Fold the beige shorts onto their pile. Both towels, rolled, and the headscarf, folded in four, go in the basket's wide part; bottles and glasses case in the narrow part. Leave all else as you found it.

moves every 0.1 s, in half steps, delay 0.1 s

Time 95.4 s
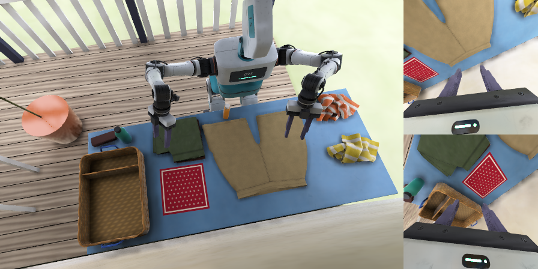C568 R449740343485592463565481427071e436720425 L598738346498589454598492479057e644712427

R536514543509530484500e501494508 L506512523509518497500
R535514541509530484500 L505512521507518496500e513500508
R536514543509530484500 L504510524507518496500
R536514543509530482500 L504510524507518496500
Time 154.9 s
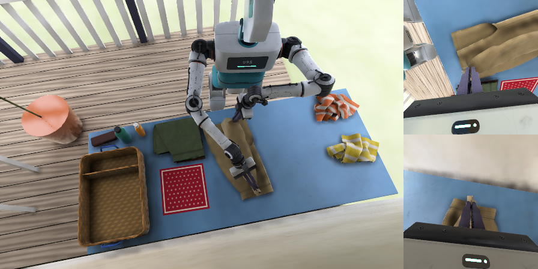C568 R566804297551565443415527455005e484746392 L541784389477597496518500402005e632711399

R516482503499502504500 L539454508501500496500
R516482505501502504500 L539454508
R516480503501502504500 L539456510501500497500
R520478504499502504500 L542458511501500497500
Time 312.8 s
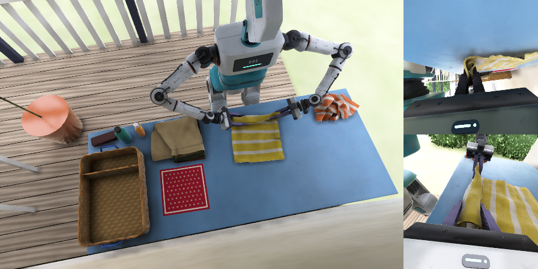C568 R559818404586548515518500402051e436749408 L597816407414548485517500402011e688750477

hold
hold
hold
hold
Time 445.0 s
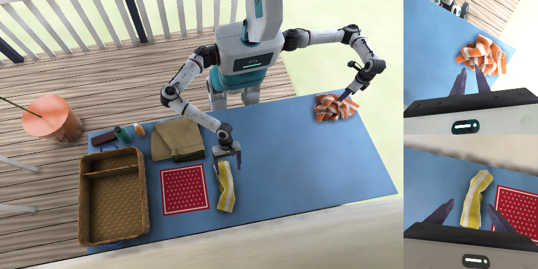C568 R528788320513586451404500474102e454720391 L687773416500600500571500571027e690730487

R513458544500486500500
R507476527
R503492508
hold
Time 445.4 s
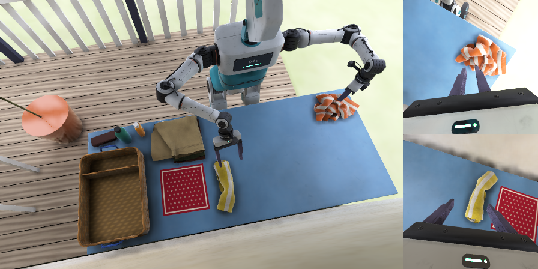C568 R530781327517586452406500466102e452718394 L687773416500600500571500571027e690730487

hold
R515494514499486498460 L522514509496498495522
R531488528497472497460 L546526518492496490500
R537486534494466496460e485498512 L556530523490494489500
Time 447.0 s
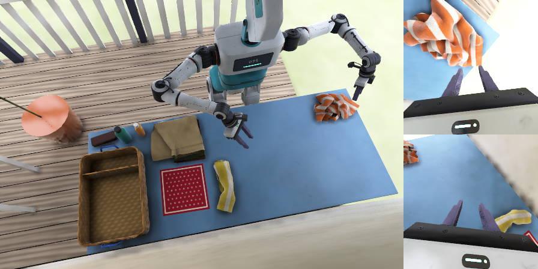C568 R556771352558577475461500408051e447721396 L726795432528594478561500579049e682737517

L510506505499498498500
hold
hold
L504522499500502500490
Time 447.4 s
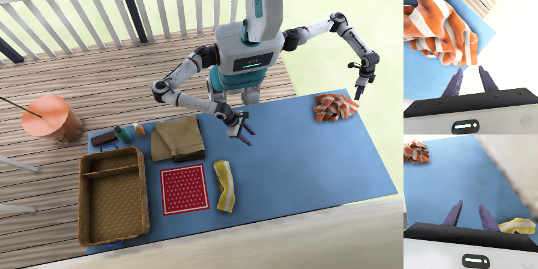C568 R558770354560577478466500406051e447722396 L729796433530593478560500580049e682737518

L508544499500504500500
L510554499500504500500
L510552499500504500500
L510552499500506500500
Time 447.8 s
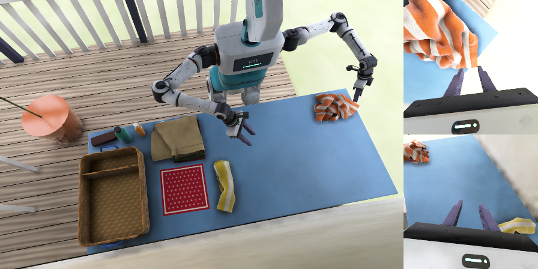C568 R558770354560577478465500406051e447722396 L731806433529593477562500578039e682737517

L510550499e502508493
L506540498497502499500e502506495
Re501494502 L504528499e500500494
L501524502500500500500
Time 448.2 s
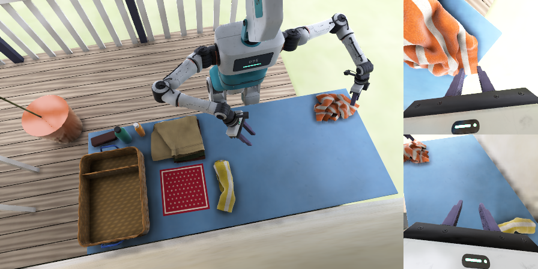C568 R558770354560577478465500406051e447721397 L732815432529593476564500577039e683737516

L502522499
L502522499
L502520499
L501512497
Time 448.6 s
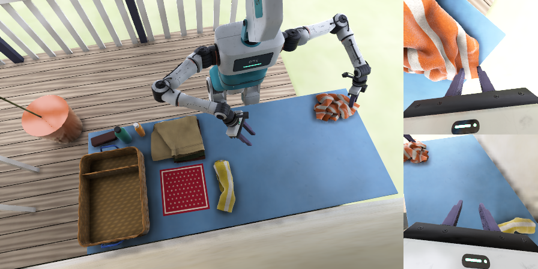C568 R557770354560577478465500406051e447721397 L733820432529593476564500577039e684737514

hold
hold
hold
hold
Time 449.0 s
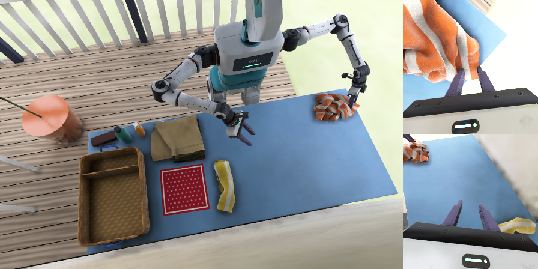C568 R557770354561576478465500406051e447721397 L733820432529593476564500577039e684737514

L498508501501500502490
L498508501501500502490
L500508500500500500490
L501508502500500500495
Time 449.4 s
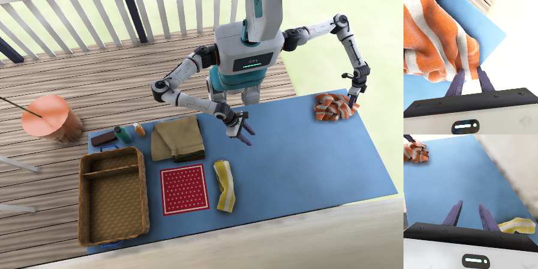C568 R557770354561576478465500406051e447721397 L733820432529593476564500577029e684737514

hold
hold
hold
hold
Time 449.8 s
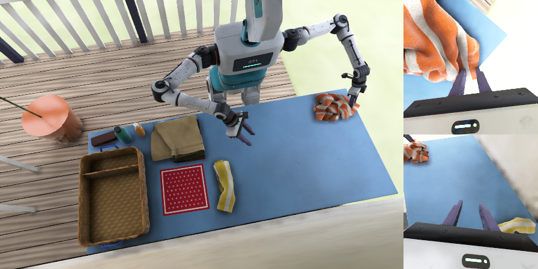C568 R557770354561576478465500406051e447721397 L733820432529592475564500577025e684737514

hold
hold
L498508501501500502490
L498508501501500502490
L501508502503500501495
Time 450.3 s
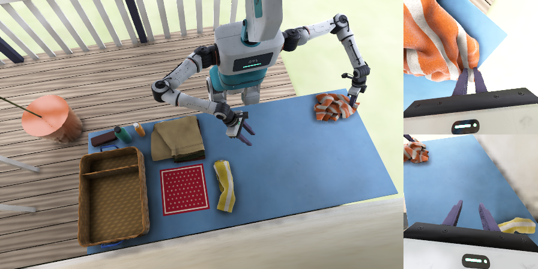C568 R557770354561576478465500406051e447721397 L733820432529592475564500577017e684737514

hold
hold
hold
L499508504500500500493
L501508504500500500493
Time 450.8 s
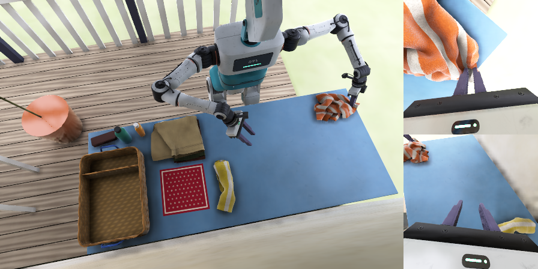C568 R557770354561576478465500406051e447721397 L733820432529593476564500577009e684737514

L499508503501500502495
L499508503503500501495
hold
hold
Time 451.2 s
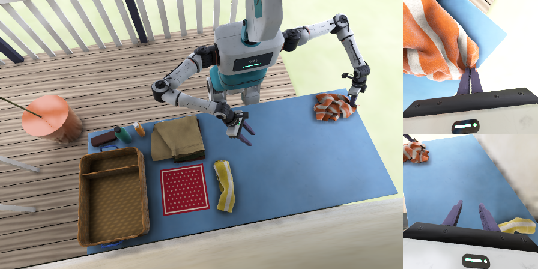C568 R557770354561576478465500406051e447721397 L733820432529592476564500576004e684737514

L499504503
R503496501499498498500 L497484497497500499500
R504492505498498494500 L493460492494500496500
R503492508497498492500 L492444488494502494500
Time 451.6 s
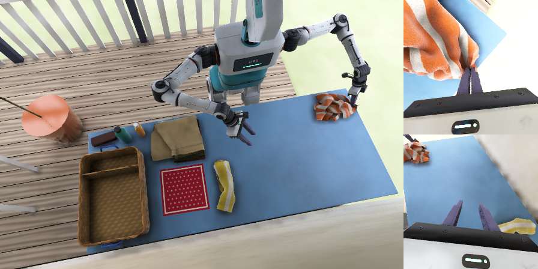C568 R558769354562575478466500406051e446721397 L732816431530592474565500576004e683737516

R502492506497498492500 L491440486496502493500
R504490505497498492500 L493442486496502493500e493506515
R504490505498498494500 L494442487494502494500e492512513
R504490505498498494500 L494442487494502494500
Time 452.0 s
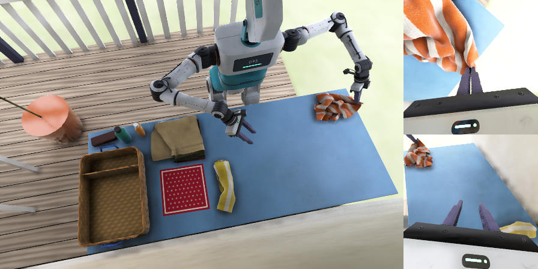C568 R558767356566572478468500405051e444722399 L730803428535589469566500575004e681738519

R504490505497498492500 L493444486493502492500
R502492506497498492500 L492444488493502492500
R503490508497498492500 L490440484494502494500
R504488507497498492500 L483436476491504492500
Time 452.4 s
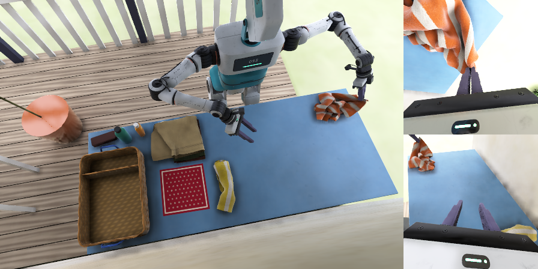C568 R559765357570567477469500405051e442723400 L729790425539585464567500574004e680738521

R504488507497498491500 L476430466488506489500
R504488507496498489500 L472426461487506487500
R503488508496498489500 L472426461487506487500e505506490
R504486507499496490500 L474426460487506487500
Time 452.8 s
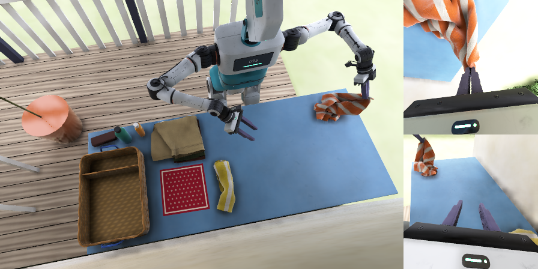C568 R560763358576561476470500404051e439725403 L723774417545578455570501571004e681739520

R505486509499496490500 L474426460485506488500
R505486509496498489500 L472428461485506488500
R505486509496498489500 L470426462487508487500
R504488507497498491500 L472424461487508487500
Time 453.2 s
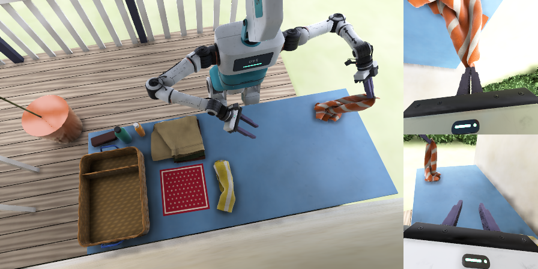C568 R561759360581554477473500404051e437727405 L717758409549568446574501568004e683738516

R504488507497498491500 L472426461485506488500
R504486507496496489500 L472426461485506486500
R503486508498496488500 L470424462487506486500
R503486509498498488500 L470424462487506487500
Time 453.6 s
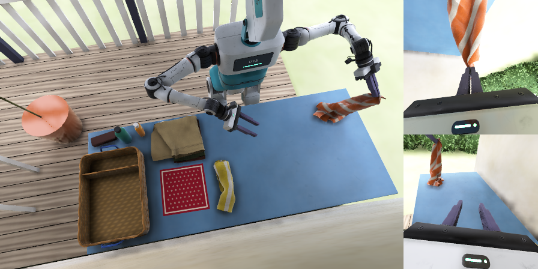C568 R562756362586547478475500403051e435729407 L710741400553557437577500564004e685736510

R505486509496498489500 L470426462485508488500
R505488509497498491500 L466430461486508490500
R504490507499498490500 L459430461487508492500
R506490504499498490500 L457432462487510492500
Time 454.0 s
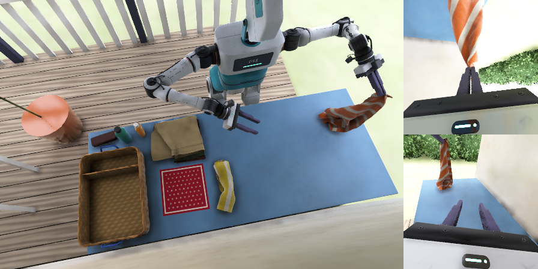C568 R563754364589539478476500403051e434730408 L702725392553546429580501560004e688732501

R506490506499498490500 L457434462487510492500
R507490508497496491500 L457434462485510493500
R507492508499496490500 L457432462485510493500
R506490506499498490500 L457432462485508493500
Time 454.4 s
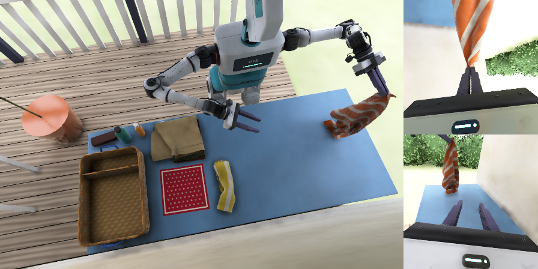C568 R565751365592532480478501402051e433732409 L693711383549535421584502553004e690728492

R506490506497498491500 L455434462487508492500
R504490507497498491500 L455434462487510492500e498474456
R504490507499498490500 L455432462487510492500e495468461
R504488507499498490500 L455430462485510493500
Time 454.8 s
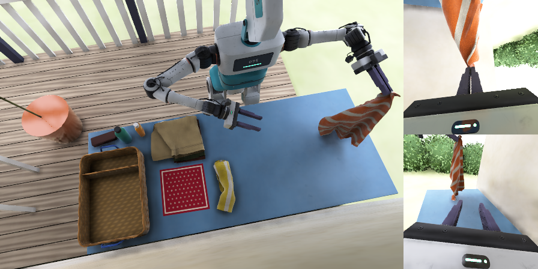C568 R566749367595525480480500402051e433735410 L683696375546525415588502548004e689722481

R506490506499498490500 L455432462485510493500
R506490506499498490500 L455434462485510493500
R507488508499498490500 L456432464485508493500
R505490509497498491500 L456432464487508492500
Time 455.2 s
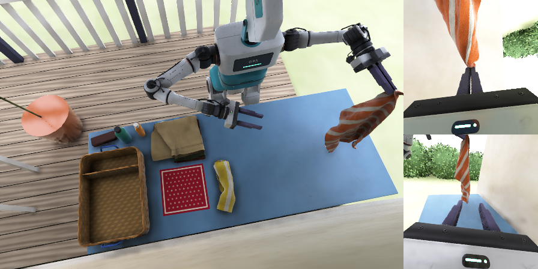C568 R567747368597518481481501402051e433738410 L673681366541513410591502541004e687717472

R504490507496498489500 L455432462487510492500
R506490506498498488500 L455434462485510493500
R506490506499498490500 L459438467487508492500
L475462481492506494500e490482484
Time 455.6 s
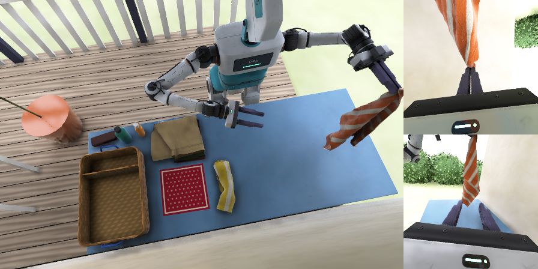C568 R568745369598509483482500402051e433742410 L664667358535502406594500535004e684711462

R501498502 L492486494
hold
L500502500
hold
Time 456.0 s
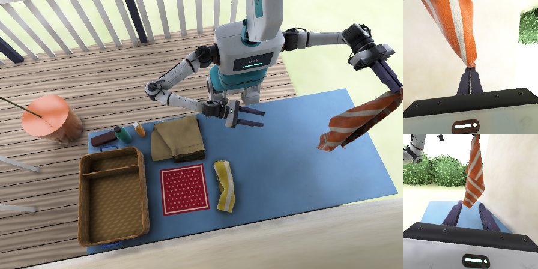C568 R568744370598509483483500402051e433743410 L663665358534500406594500534004e684710462

hold
hold
hold
hold
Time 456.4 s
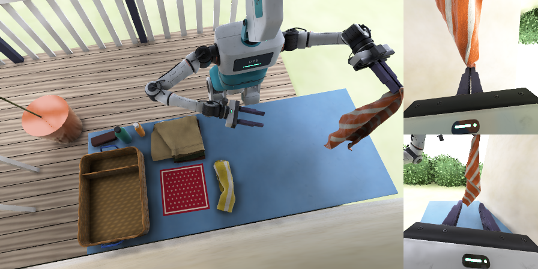C568 R568744370598509483483500402051e433743410 L663665358534500406594500534004e684710462

hold
hold
hold
hold
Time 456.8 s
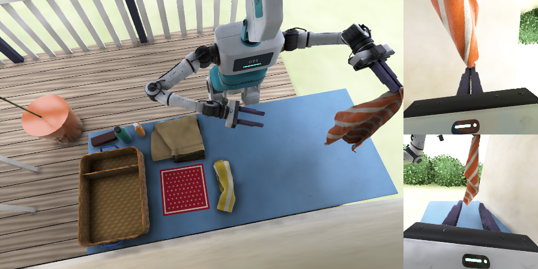C568 R568744370598509483483500402051e433742410 L663665358534500406594500534004e683710462

hold
hold
R492500496500498500500 L485502501500512500500
R487500492500496500500 L471506501500524500500
